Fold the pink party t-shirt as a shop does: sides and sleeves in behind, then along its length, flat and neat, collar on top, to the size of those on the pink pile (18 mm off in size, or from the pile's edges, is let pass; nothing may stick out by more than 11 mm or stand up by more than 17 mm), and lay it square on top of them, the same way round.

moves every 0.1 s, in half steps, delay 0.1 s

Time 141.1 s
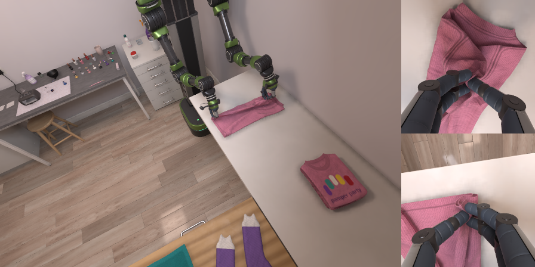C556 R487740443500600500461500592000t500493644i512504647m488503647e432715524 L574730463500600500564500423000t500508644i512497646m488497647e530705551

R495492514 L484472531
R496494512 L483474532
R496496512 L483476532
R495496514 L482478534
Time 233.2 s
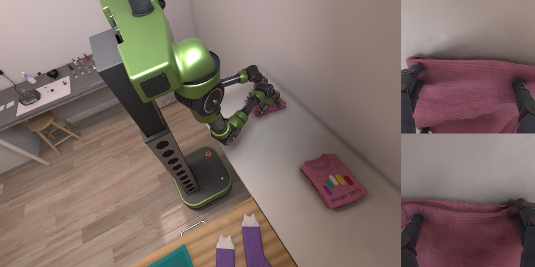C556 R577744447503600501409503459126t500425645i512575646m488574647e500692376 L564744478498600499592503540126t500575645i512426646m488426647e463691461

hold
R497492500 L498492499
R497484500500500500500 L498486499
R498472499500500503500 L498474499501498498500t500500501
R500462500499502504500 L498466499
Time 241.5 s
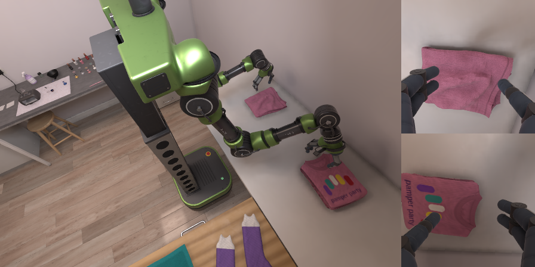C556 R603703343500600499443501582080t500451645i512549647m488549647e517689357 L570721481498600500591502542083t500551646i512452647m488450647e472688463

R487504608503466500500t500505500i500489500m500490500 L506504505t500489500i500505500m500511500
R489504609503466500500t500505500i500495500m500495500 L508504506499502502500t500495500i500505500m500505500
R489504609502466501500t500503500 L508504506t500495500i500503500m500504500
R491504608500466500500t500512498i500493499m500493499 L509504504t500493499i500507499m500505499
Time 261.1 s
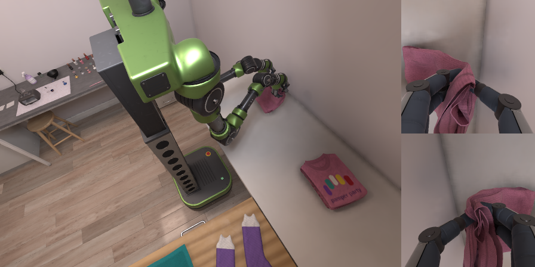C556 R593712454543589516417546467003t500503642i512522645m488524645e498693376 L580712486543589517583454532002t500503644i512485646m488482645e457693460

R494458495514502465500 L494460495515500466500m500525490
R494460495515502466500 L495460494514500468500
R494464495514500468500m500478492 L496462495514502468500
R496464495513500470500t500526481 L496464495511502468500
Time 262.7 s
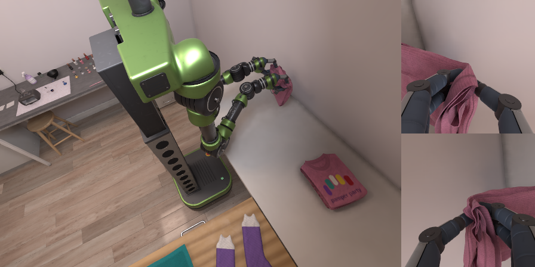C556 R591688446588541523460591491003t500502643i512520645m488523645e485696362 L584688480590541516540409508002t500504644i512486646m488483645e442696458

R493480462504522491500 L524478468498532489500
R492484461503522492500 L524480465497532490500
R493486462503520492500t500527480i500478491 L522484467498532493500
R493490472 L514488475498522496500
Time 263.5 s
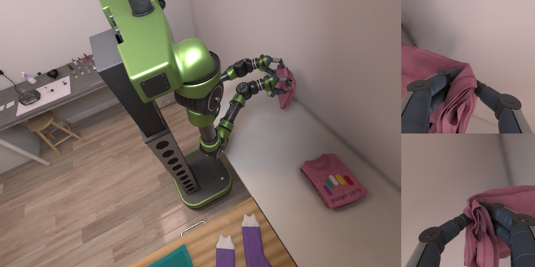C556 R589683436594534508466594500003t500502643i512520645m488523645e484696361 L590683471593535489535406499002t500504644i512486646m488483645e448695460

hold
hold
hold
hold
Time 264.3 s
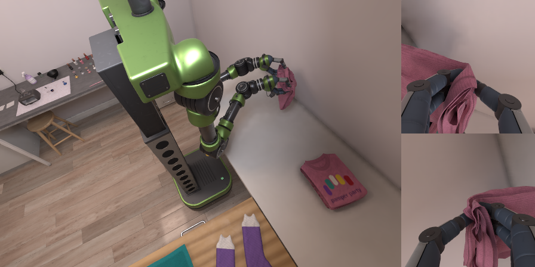C556 R589683434594535503465594503003t500502643i512520645m488523645e484696361 L592683469592534481535406497002t500504644i512486646m488483645e450695461

R489494482502522501500 L521494478499534502500
R488494483503522500500 L518496479499532502500
R487494488503522500500 L517496480499530502500
R487498490502520501500 L516496482499526502500
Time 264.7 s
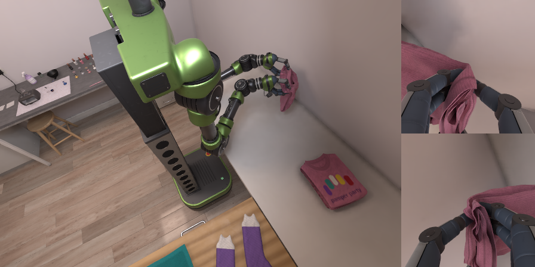C556 R587682431593535492465593509003t500502643i512520645m488523645e486696363 L596682465586535463535407491002t500504644i512486646m488483645e458693464

R490498493502518501500 L515496486499524502500
R492498494502516501500 L514498488499520502500
R491498496502514501500 L510496490502518501500
R492498497502512501500 L507496490502514501500
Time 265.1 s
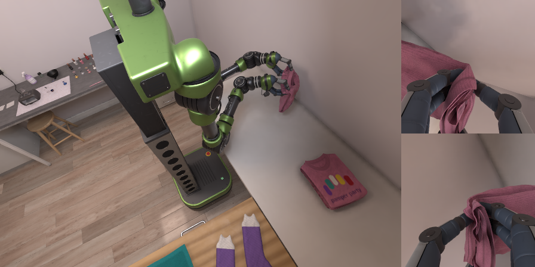C556 R586682429592536483466593513003t500502643i512520645m488523645e487695367 L599682462580536451534407487002t500504644i512486646m488483645e465691467

R494498498502508501500 L502498494502510501500
R497498498502506501500 L501498496500506500500
R497498498 L500498497
L500498497500502500500
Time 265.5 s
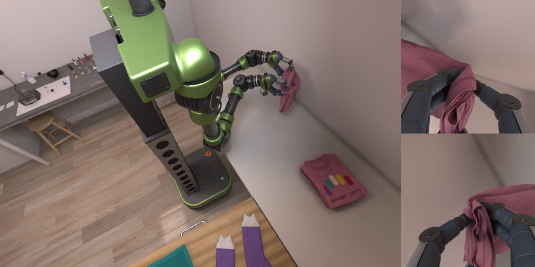C556 R585682429590537478466593515003t500502643i512520645m488523645e488695369 L599682461576537447534407485002t500504644i512486646m488483645e468689468

hold
hold
hold
hold
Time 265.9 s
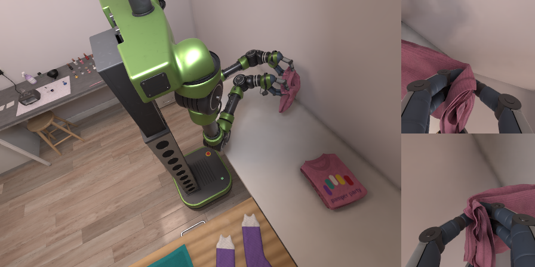C556 R585682429590537478465593516003t500502643i512520645m488523645e488695369 L599682461576537447534407485002t500504644i512486646m488483645e469689468

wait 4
R498494499 L500494500
R501490498 L501490498
R504484498 L505482496
R507478498 L508478496
R508472496500502497500 L511474496500502500500
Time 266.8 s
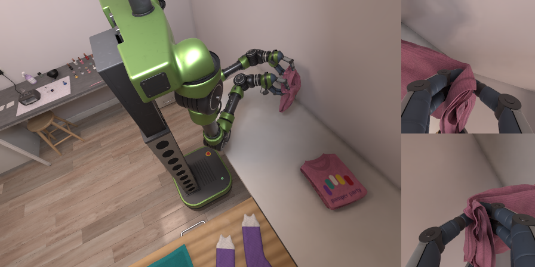C556 R586680429590537478465593515003t500502643i512520645m488523645e489695370 L600680461576537447534407485002t500504644i512486646m488483645e470689468

R510470497 L512470497
R510472497 L511472496
R510474497 L510474497
R505478496 L508478496
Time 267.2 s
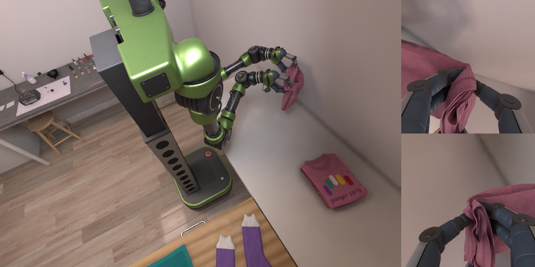C556 R588676429590536477466593515003t500502643i512520645m488523645e490695371 L603676460576537446534407484002t500504644i512486646m488483645e472687469

R502482497 L505482496
L502488497
R501494498
hold
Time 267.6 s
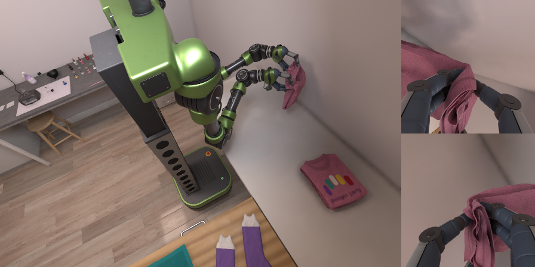C556 R589673428590536477466593515003t500502643i512520645m488523645e490694372 L604673460576537446534407484002t500504644i512486646m488483645e474687469

R498498499
hold
hold
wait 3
B501500495
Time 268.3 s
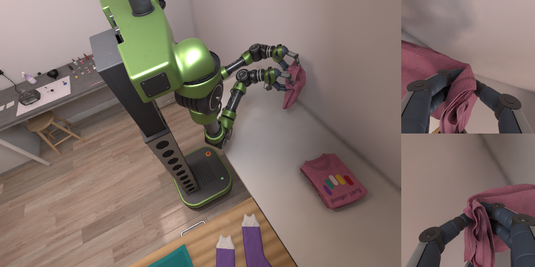C556 R589673428590536477466593515003t500502643i512520645m488523645e491694372 L604673460576537446534407484002t500504644i512486646m488483645e474687469

B504499485
B508498473
L501500498500502500500 B512497462
B515496452
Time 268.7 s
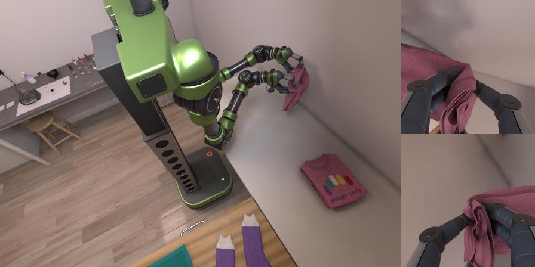C556 R592673421589536472468593517002t500502643i512520645m488523645e491694371 L609673452572537442533407483002t500503644i512486646m488483645e479687468

B518495443
B520494435
B522494429
B523494424
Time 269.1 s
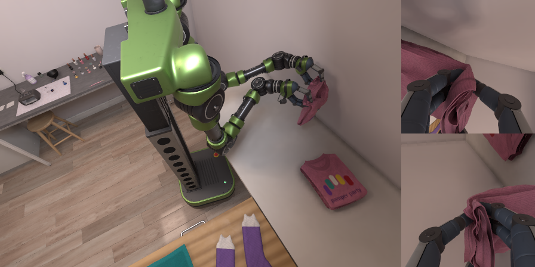C556 R601673399584536459470593522002t500502643i512520645m488523645e493694364 L622673427562537431530407478002t500503644i512486646m488483645e498686462

B523493421
B523492420
B523493422
B523494425
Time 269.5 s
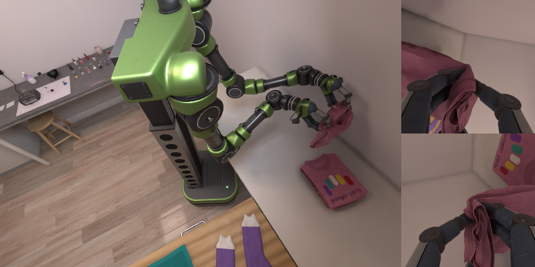C556 R607673363572536441476593528002t500502643i512520645m488523645e494694354 L634673385545537418524407471002t500503644i512486646m488483645e521686448

B522494429
R497498500500502500500 B520494434
B517495442
B515496452
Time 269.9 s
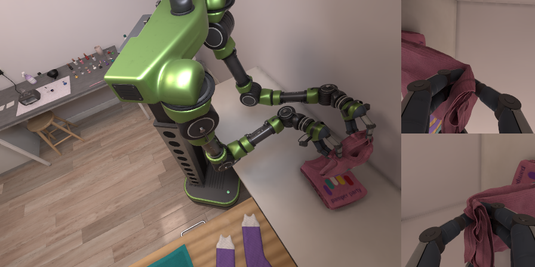C556 R605673329558536427483593533002t500502643i512520645m488523645e493694344 L636673345526537411518407467001t500503644i512486646m488483645e539686431

B512497462
B508498472
B504499484
Rm500478492 L496496502498500499500
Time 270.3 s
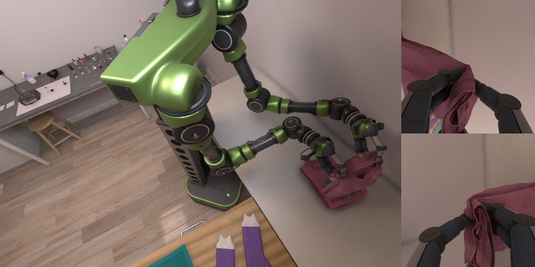C556 R600673309547537420487593535002t500502643i512520645m488523645e491694339 L633673321515537408513407465001t500503644i512486646m488483645e547687420

hold
R498498503 L498498503
hold
L500500500
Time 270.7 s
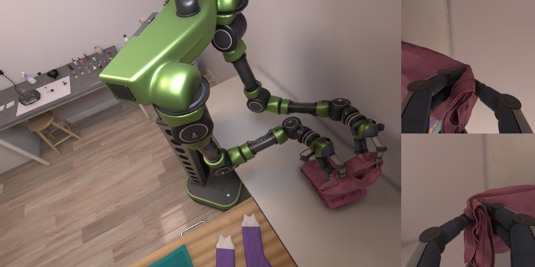C556 R600673309547536420487593535002t500502643i512520645m488523645e491694339 L633673321515537408513407465001t500503644i512486646m488483645e548687419

hold
hold
hold
hold
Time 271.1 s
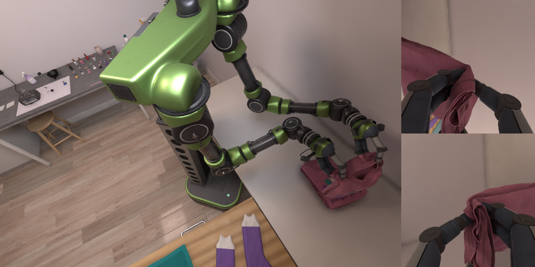C556 R600673309547537420487593535002t500502643i512520645m488523645e491694339 L633673321515537408513407465001t500503644i512486646m488483645e548687419

hold
hold
hold
hold
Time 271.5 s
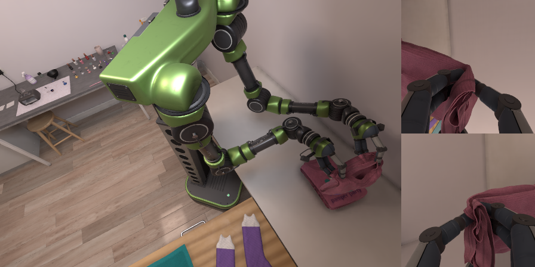C556 R600673309547537420487593535002t500502643i512520645m488523645e491694339 L633673321515537408513407465001t500503644i512486646m488483645e548687419

hold
hold
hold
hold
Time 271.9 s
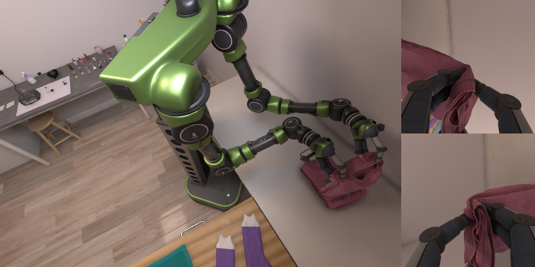C556 R600673309547537420487593535002t500502643i512520645m488523645e491694339 L633673321515537408513407465001t500503644i512486646m488483645e548687419

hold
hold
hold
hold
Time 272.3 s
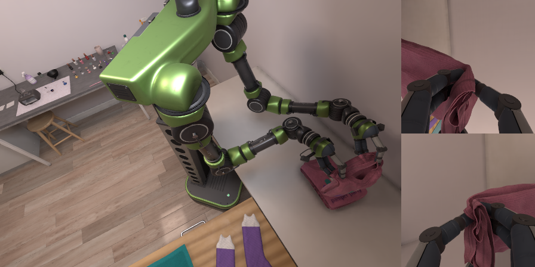C556 R600673309547537420487593535002t500502643i512520645m488523645e491694339 L633673321515537408513407465001t500503644i512486646m488483645e548687419

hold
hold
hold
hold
